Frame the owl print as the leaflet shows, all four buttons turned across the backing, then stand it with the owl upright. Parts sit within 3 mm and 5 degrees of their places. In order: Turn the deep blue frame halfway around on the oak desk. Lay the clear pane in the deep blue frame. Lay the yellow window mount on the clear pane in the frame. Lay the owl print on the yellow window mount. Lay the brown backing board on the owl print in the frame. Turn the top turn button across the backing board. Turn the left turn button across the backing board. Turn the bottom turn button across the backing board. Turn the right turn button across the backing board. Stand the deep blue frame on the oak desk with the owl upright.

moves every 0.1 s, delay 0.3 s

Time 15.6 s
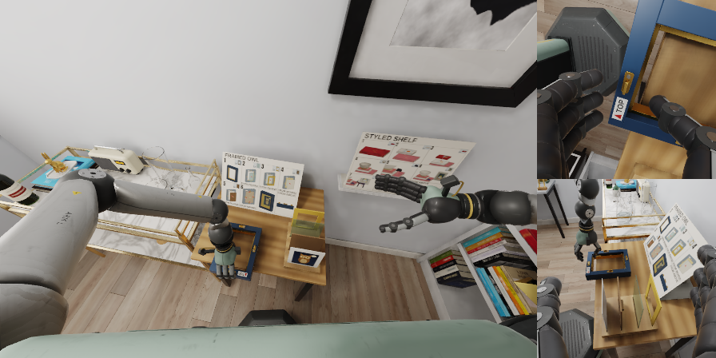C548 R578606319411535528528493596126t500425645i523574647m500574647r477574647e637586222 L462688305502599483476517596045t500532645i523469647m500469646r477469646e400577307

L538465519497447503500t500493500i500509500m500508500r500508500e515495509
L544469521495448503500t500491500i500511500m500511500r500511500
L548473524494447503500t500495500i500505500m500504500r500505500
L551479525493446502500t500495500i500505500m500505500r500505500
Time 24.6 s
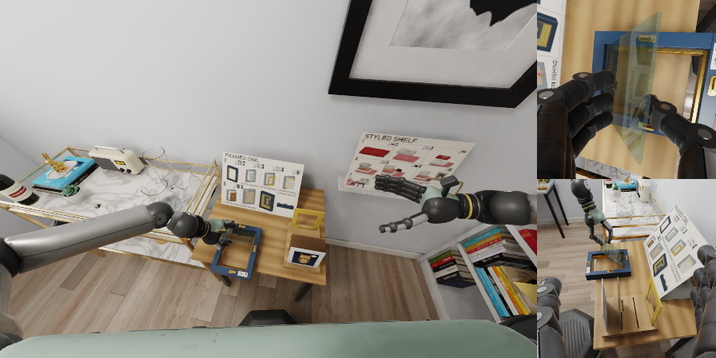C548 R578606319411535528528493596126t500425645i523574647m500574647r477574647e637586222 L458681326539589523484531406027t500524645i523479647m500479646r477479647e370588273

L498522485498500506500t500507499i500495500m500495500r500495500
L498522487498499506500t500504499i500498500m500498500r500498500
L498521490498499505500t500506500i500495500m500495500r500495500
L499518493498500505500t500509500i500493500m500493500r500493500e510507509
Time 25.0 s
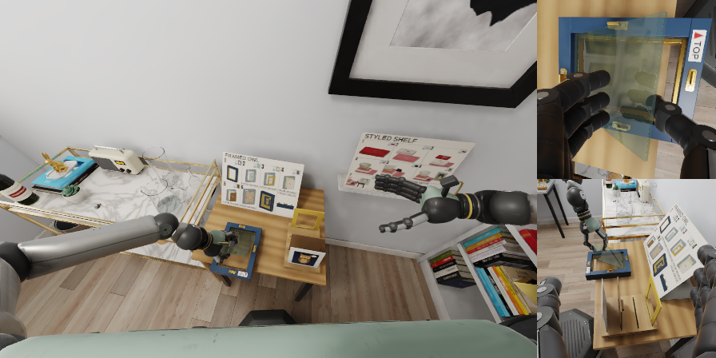C548 R578606319411535528528493596126t500425645i523574647m500574647r477574647e637586222 L457691318531593520482526405037t500529645i523475647m500475646r477475647e372593273

L500516494497500505500t500511500i500492500m500492500r500492500
L499512495498500505500r500494500
L499508493499500503500t500506499
L498503491499500502500r500498500
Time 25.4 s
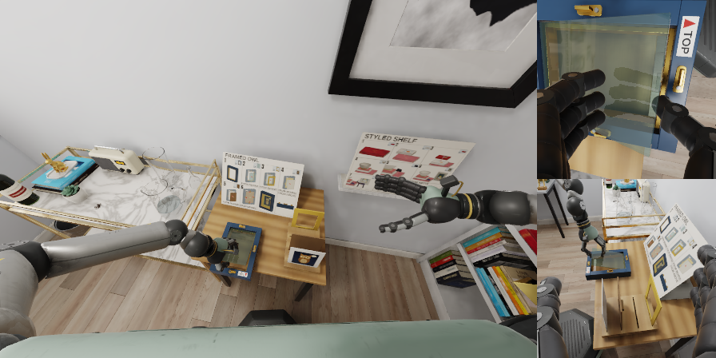C548 R578606319411535528528493596126t500425645i523574647m500574647r477574647e637586222 L456699315524596516481521404052t500538645i523469647m500468647r477469647e377596276

L497497490t500497500i500499500
L497491491500500500500t500494501
L497490494
L498492497
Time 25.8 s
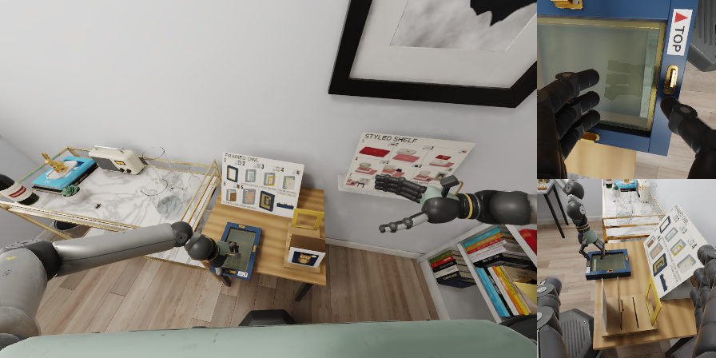C548 R578606319411535528528493596126t500425645i523574647m500574647r477574647e637586222 L456701311520597515480519404059t500542644i523466647m500466646r477465647e377598276

L499495498
L499498499
Lt500499500
hold
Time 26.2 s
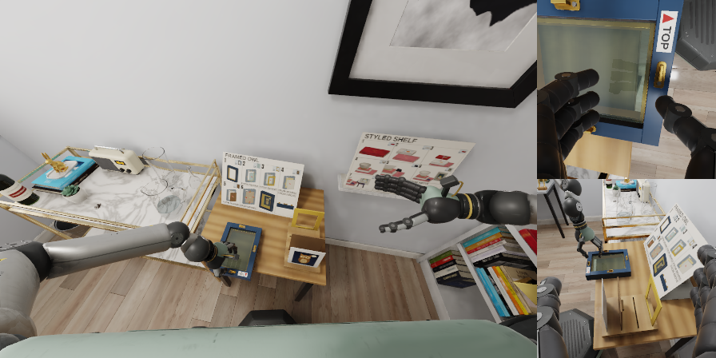C548 R578606319411535528528493596126t500425645i523574647m500574647r477574647e637586222 L455698310521597515480519404054t500537645i523465647m500466646r477465647e376596275

L500498499t500498500i500502500m500502500r500502500
L505495502i500501500m500501500r500501500
L511491506500500499500t500492499i500504500m500504500r500504500
L522483512499499498500t500497500i500503500m500502500r500503500
L531475517499499498500t500495500i500505500m500505500r500505500
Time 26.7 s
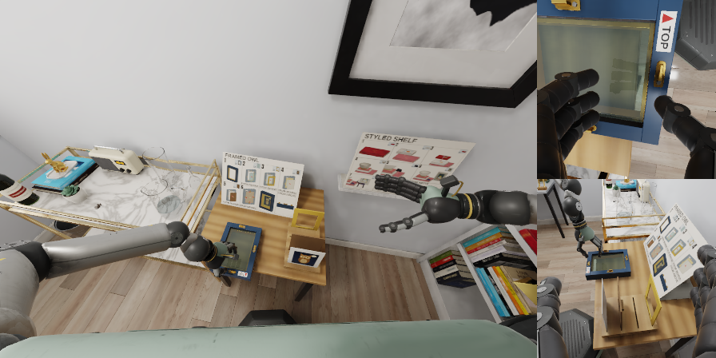C548 R578606319411535528528493596126t500425645i523574647m500574647r477574647e637586222 L456697311521597515480519404052t500536645i523466647m500466646r477466647e376596276

L536471520499500498500t500498500i500501500m500501500r500501500e525498531
L538471521498500498500t500493498i500504499m500504499r500504499e529496533
L538471520498500498500t500499500i500502500m500501500r500501500e531496532
L538470520499499498500t500496500i500505500m500504500r500505500e531494530
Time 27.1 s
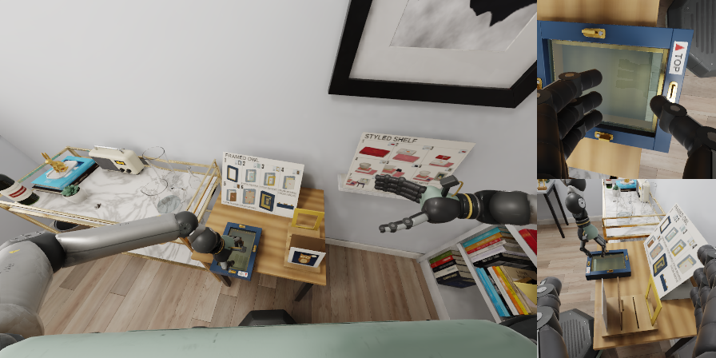C548 R578606319411535528528493596126t500425645i523574647m500574647r477574647e637586222 L466689317523596514482519404045t500532645i523470647m500469647r477469647e384596285

L537470520499499498500t500497501m500504501
L538469521498500497500i500505500m500504500r500505500
L539470521498500497500t500496500i500505500m500505500r500505500
L538471520499499498500t500495500i500505500m500505500r500505500
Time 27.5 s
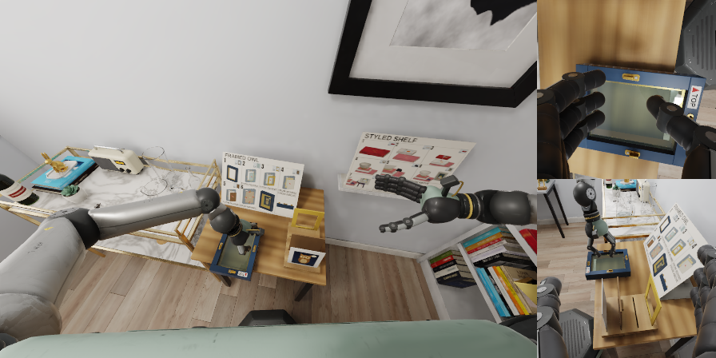C548 R578606319411535528528493596126t500425645i523574647m500574647r477574647e637586221 L483676326526596512483517403039t500529644i523473647m500472646r477472647e397593298

L538474520499499498500t500495500i500504500m500505500r500505500
L538479521499500498500i500502500m500501500r500501500
L536490520499500498500t500490497i500506499m500505499r500505499
L537498521t500499500i500501500m500501500r500501500
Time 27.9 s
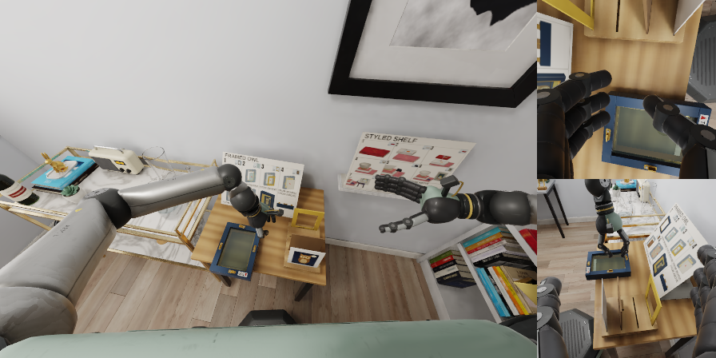C549 R578606319411535528528493596126t500425645i523574647m500574647r477574647e637586221 L503663337530595510485515402028t500523645i523479647m500478647r477479646e412589308

L537504520500499498500t500494498i500503499m500504499r500504499e540495509
L537506520500499498500t500503501i500499500m500500501r500499500
L535507520500500498500
L532506518500500498500i500498501
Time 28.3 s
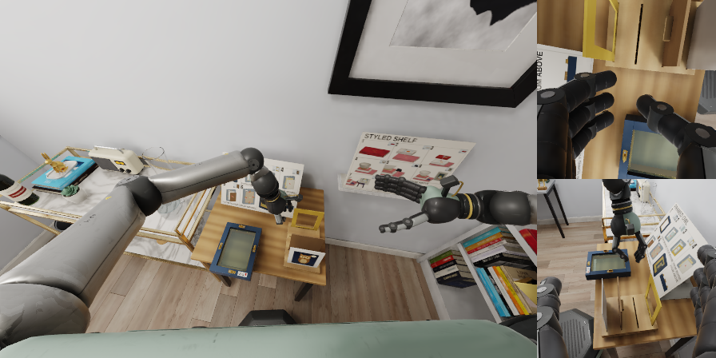C549 R578606319411535528528493596126t500425645i523574647m500574647r477574647e637586221 L517661345532594508485514402020t500518644i523482646m500481646r477481646e429587313

L524504513t500502501r500499501
L514502507
L506500503
hold
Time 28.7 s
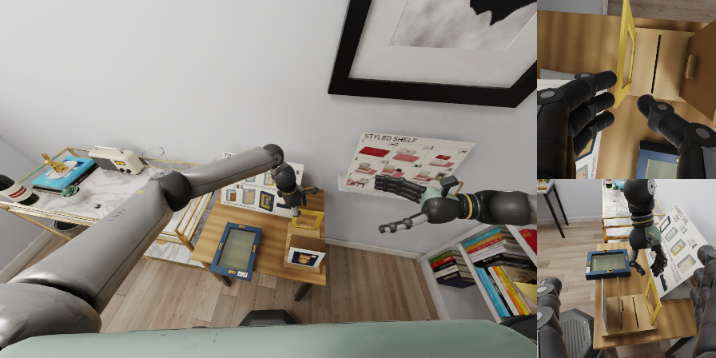C549 R578606318411535528528494596126t500425645i523574647m500574647r477574647e636586221 L533664354534594507486513402022t500520644i523481646m500481647r477481646e445586314

hold
hold
L501505498t500498500i500502500m500503500r500502500
L503511497t500497499i500502499m500503499r500502499
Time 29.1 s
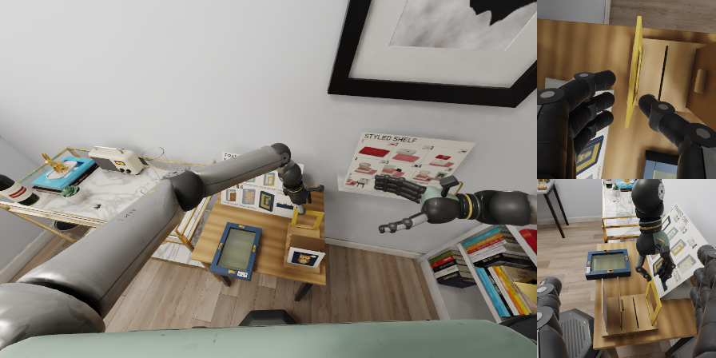C549 R578606319411535528528493596126t500425645i523574647m500574647r477574647e636586221 L535665355534594508486513402023t500521645i523481647m500481647r477480647e448585314

L504516497t500488496i500507498m500507498r500507498
L504518498t500498500i500503500m500503500r500503500
L504516497t500497501i500504501m500504501r500504501
L504513498t500499502i500503501m500504501r500503501
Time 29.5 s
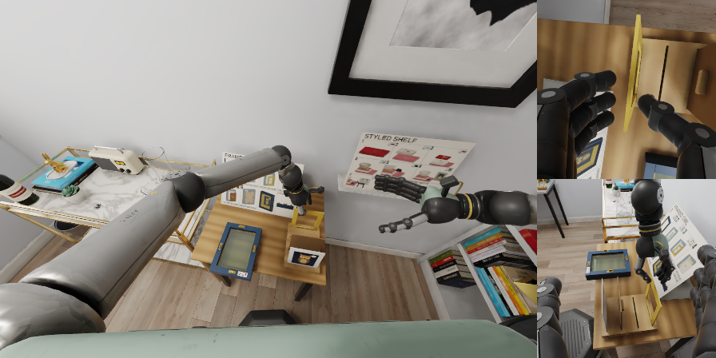C549 R578606319411535528528493596126t500425645i523574647m500574647r477574647e636586221 L537669355534594508486513402017t500518644i523483646m500484646r477483646e450587313

L502507498t500497501i500504500m500505500r500505500
L501503498t500496501i500506500m500506500r500506500
Lt500495500i500505500m500506500r500505500
Lt500495500i500505500m500506500r500505500
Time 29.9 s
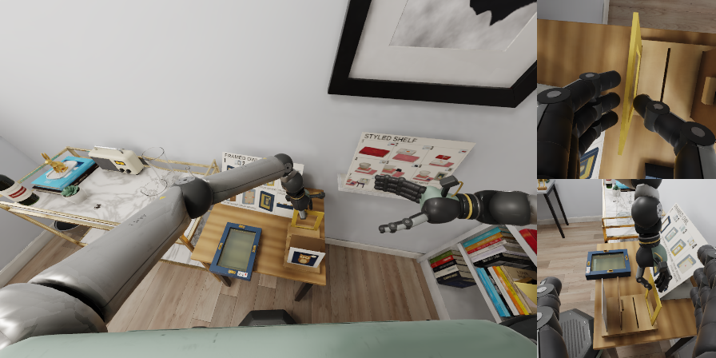C549 R578606319411535528528493596126t500425645i523574647m500574647r477574647e636586221 L539675354534594508486513402010t500515645i523487647m500488647r477486647e453590311

Lt500494500i500506500r500506500
Lt500492496i500504498m500505497r500504498
Lt500482490i500509495m500510494r500508495
Lt500474484i500513493m500515492r500512493
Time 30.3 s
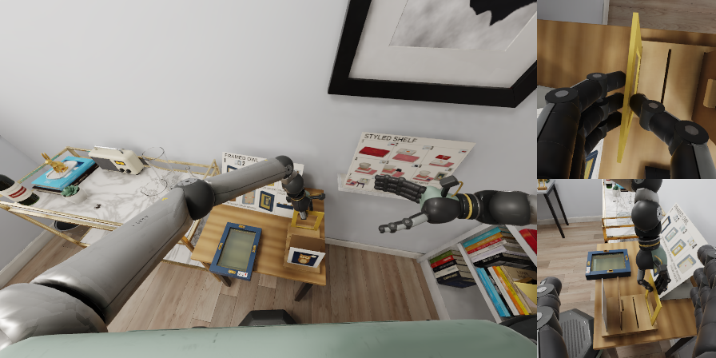C549 R578606319411535528528493596126t500425645i523574647m500574647r477574647e636586221 L539676354534594508486513402001t500511646i523492647m500493648r477493647e453590311

L499498499
L499494498i500514494m500515493r500513494
L499488498
L498480499
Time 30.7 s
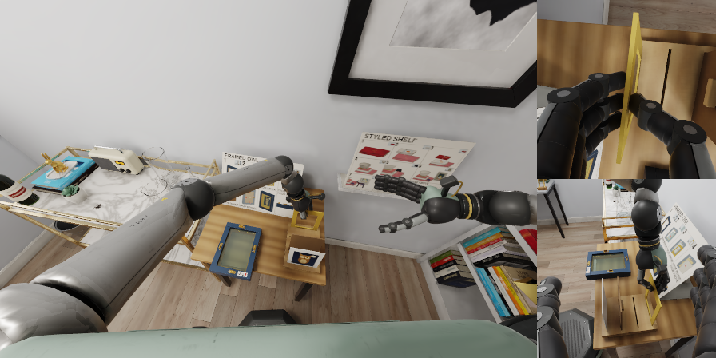C549 R578606319411535528528493596126t500425645i523574647m500574647r477574647e636586221 L539676354534594508486513402000t500509644i523493646m500493647r477493646e453590311

L496474499e495487506
L487472501e487486508
L476475503499500500500
L463480506
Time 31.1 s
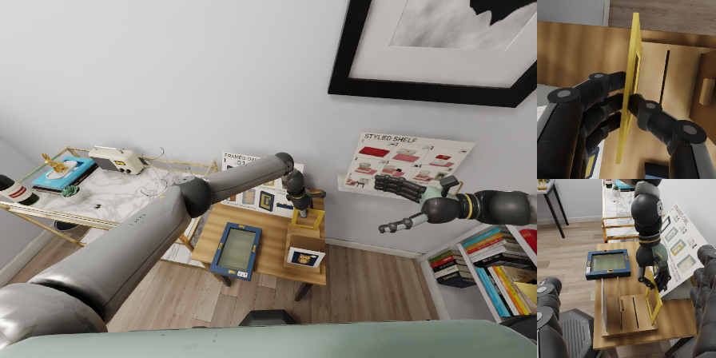C549 R578606319411535528528493596126t500425645i523574647m500574647r477574647e636586221 L539670354534594508486513402000t500509644i523493646m500493647r477493646e451587313

L452488508
L446494507500500499500
L444496503501499499500
L448498492503497500500e449503489
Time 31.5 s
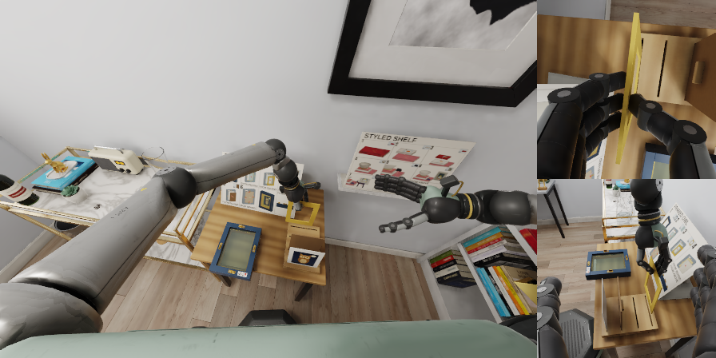C549 R578606319411535528528493596126t500425645i523574647m500574647r477574647e636586221 L526660357534594508486513402000t500509644i523493646m500493647r477493646e436584315

L453499481505495500500e448504484
L454500472506493500500
L456501466507492499500
L456502465508492499500
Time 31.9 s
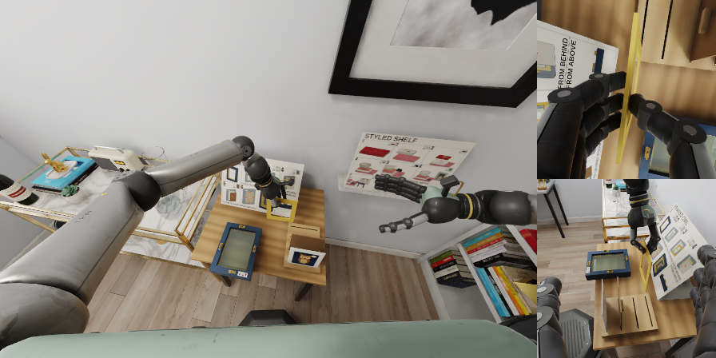C549 R578606318411535528528493596126t500425645i523574647m500574647r477574647e637586221 L504659356534593512489517402000t500509644i523493646m500493647r477493646e413586309

L456502465508492499500
L458502469507493499500
L460504474506494500500e460497464
L464506485504497500500e468493470
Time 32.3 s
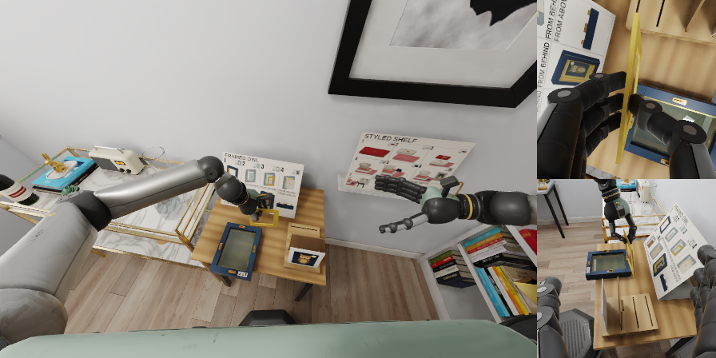C548 R578606319411535528528493596126t500425645i523574647m500574647r477574647e637586221 L484660342533590527501528404000t500509644i523493646m500493647r477493646e389590295

L469506496502499500500
L477506501
L486503502
L493502500
